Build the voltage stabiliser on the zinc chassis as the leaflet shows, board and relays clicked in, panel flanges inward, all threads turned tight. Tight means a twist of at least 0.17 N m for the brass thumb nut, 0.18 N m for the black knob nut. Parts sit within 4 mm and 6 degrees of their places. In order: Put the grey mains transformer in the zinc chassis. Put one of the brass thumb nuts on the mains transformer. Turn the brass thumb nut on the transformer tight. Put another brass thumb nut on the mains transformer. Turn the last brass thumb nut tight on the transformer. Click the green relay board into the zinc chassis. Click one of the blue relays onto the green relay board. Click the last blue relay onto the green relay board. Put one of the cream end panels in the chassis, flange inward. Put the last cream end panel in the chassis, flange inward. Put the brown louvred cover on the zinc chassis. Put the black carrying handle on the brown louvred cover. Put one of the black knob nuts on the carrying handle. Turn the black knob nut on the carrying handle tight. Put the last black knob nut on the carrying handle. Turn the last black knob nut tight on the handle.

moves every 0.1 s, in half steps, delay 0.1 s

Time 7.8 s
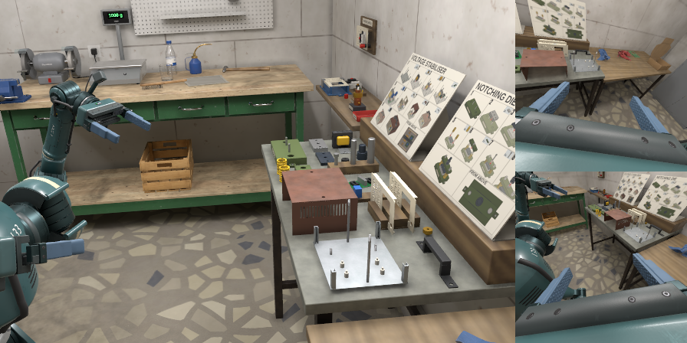C523 R419592405536540584593480469110e377634325 L421590534584536459458494409110e344637572

hold
R500496500 L500496500
R500488500e500488500 L500488500e500488500
R500476500e498474499 L500476500e500474500
R500464500e500464500 L500464500e502464501
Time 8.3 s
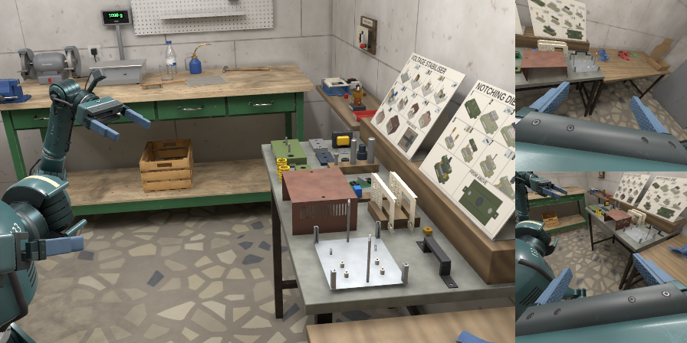C523 R419591405536540584593480469110e377633325 L421589534584536459458494409110e344636573

R500454500e504456502 L500454500e504454502
R500450500e504452502 L500450500e502450501
R500452500e502454501 L500452500e500452500
R500454500e502454501 L500454500e500454500
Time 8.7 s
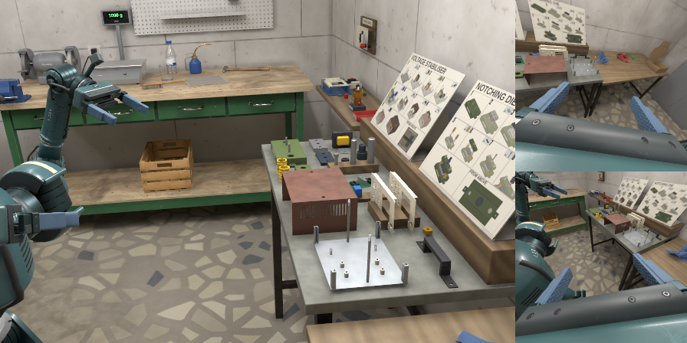C523 R419580405536540584593480469110e378624325 L421578534584536459458494409110e345627573

R500460500e498458499 L500460500e500460500
R500464500e498462499 L500464500e500464500
R500466500e500466500 L500466500e500466500
R500464500e502466501 L500464500e500466500
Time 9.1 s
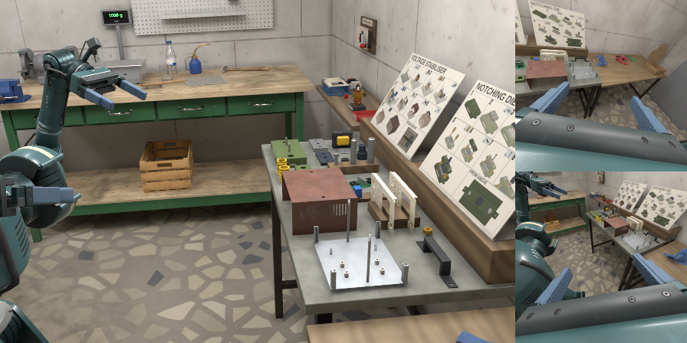C523 R419573405536540584593480469110e377615325 L421570534584536459458494409110e345618573

R500462500e500462500 L500462500e500462500
R500464500e498464499 L500464500e500464500
R500464500e500464500 L500464500e500464500
R500466500e500466500 L500466500e498466499
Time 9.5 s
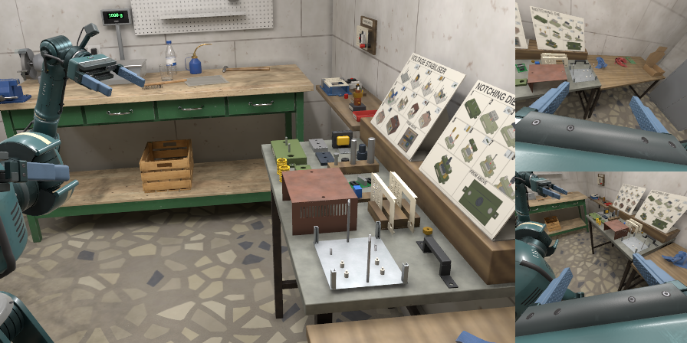C523 R419563405536540584593480469110e378607325 L421561534584536459458494409110e345610573

R500466500e500466500 L500464500e500464500
R500468500e498466499 L500466500e500466500
R500468500e498468499 L500470500e500470500
R500466500e500468500 L500468500e500468500
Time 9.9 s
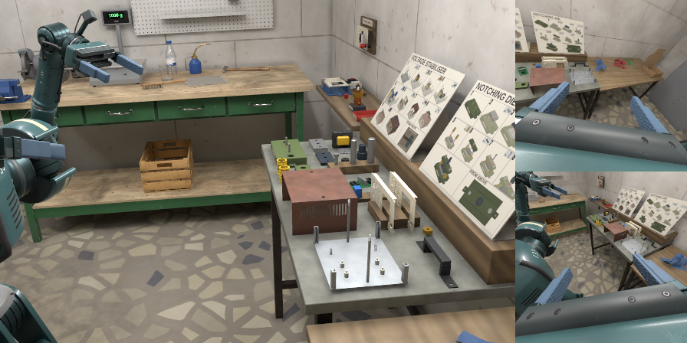C523 R419557405536540584593480469110e377599325 L421555534584536459458494409110e345602573

R500470500e498470499 L500472500e499470497
R500482500e494480499 L500482500e496480495
hold
hold
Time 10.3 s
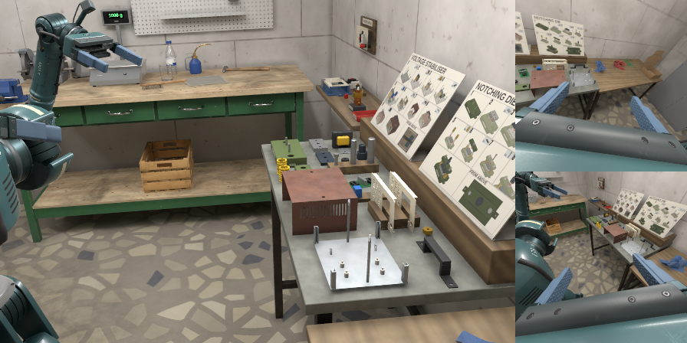C523 R419551405536540584593480469110e377593325 L421549534584536459459494409110e344596572

R500500500
hold
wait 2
B499503502
B499506504
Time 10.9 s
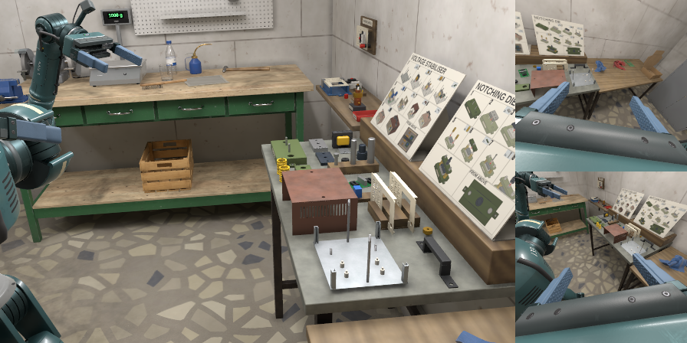C523 R419551405536540584593480469110e377593325 L421549534584536459458494409110e344596572

B498510506
L501500503 B497514508
B496518511
B496521513
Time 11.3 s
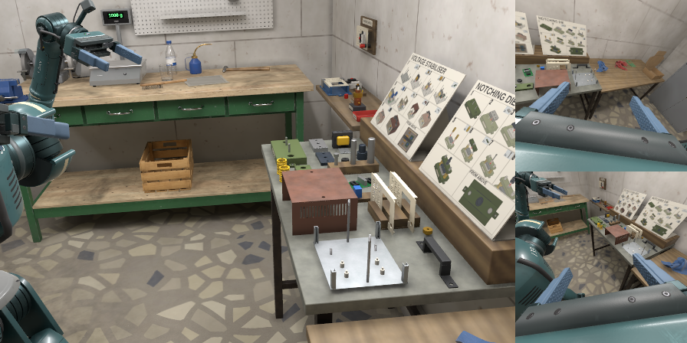C523 R420551410535540585594480471110e379593330 L420549539585536461460494409110e342596576

B495523515
B494526517
B493529518
B493532520
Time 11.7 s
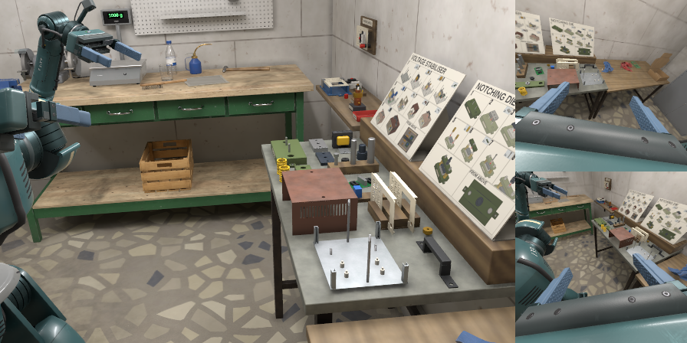C523 R422551421532540586595480475110e386593342 L417549550586536464464494407110e338596586

B493533521
B492535522
B491536523
B491537524
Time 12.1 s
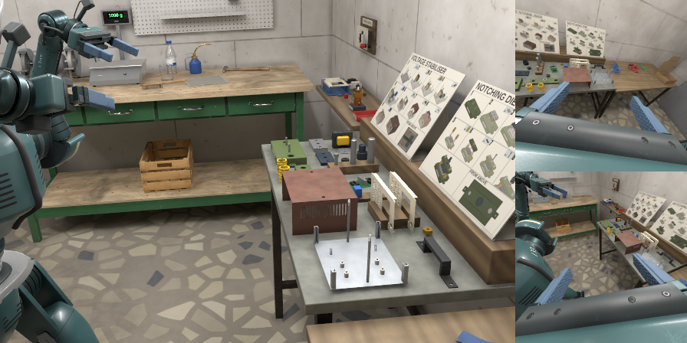C523 R425551441526540588596480480110e394593359 L412549569588536469469494405110e330596600

B492538524
B492539524
B491539524
B491538524
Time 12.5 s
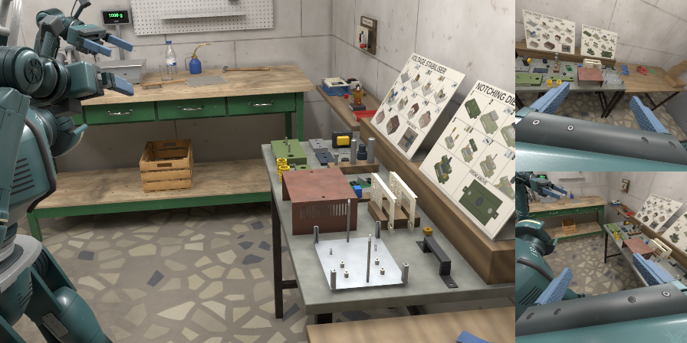C523 R427551463520540589597480487110e401593380 L405549590590536476476494403110e321596616

B491537524
B492536523
B492535522
B492533521
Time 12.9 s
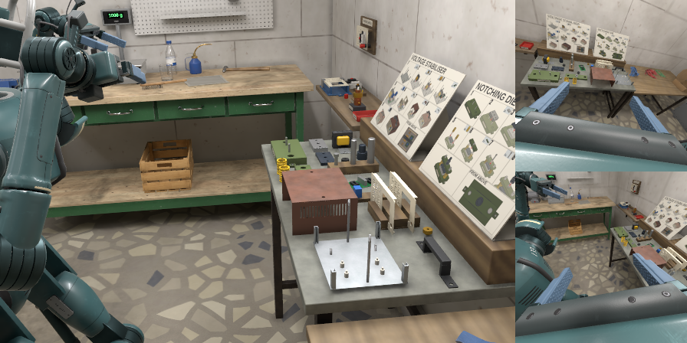C523 R427551489513540591598480495110e407593401 L394549614592536483484494401110e310596630

B493531520
B494529518
B495526516
B495523514
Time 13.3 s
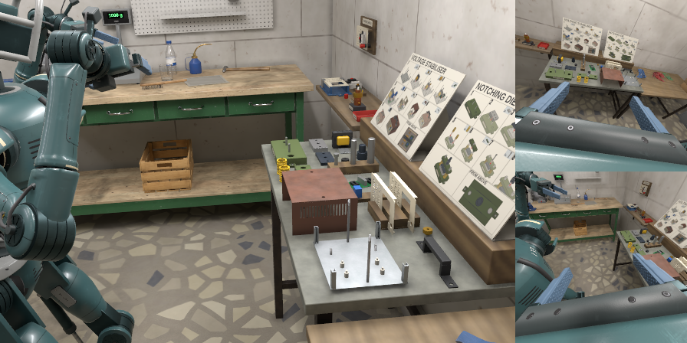C523 R425551508507540591598480501110e411593419 L385549631593536489490494401110e300596642

B495520513
B496517511
B497513509
B498509506
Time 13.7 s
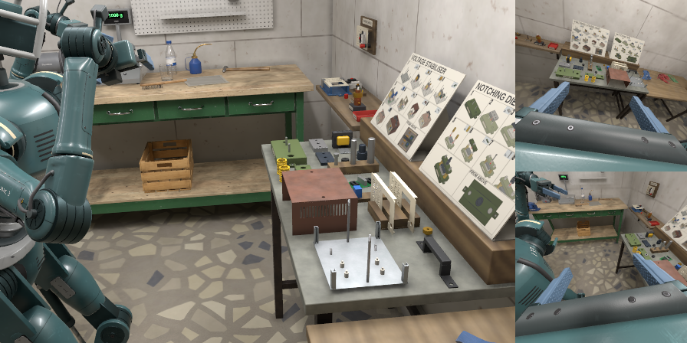C523 R423551520503540591598480505110e413593431 L379549641593536492494494400110e293596649

B499506503
hold
B504500500
B512499500
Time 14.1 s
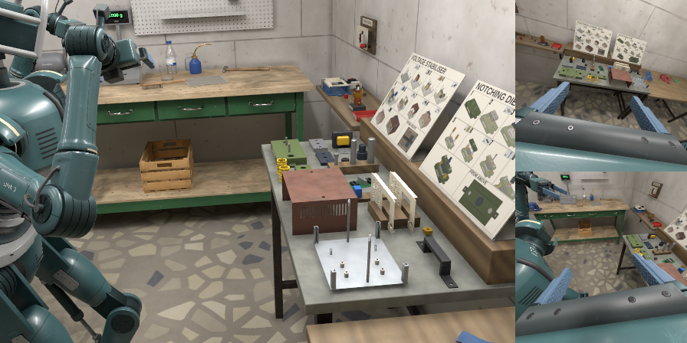C523 R423551524502540592598480506110e414593435 L377549645593536493495494400110e291596652

B521500500
B530501500
B538501500
B545500500
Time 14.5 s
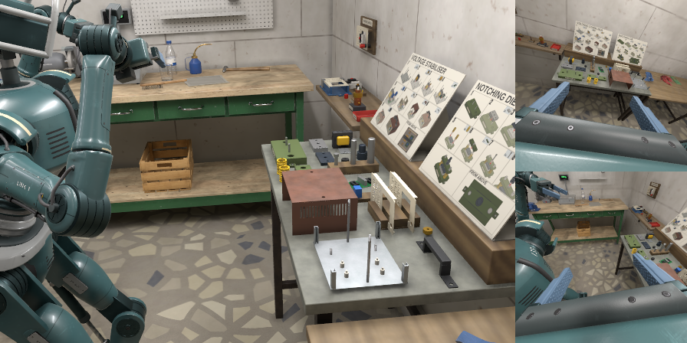C523 R431551524503540592598480506110e422593435 L385549645593536494495494400110e299596652

B551500500
B557500500
B562500499
B565500499
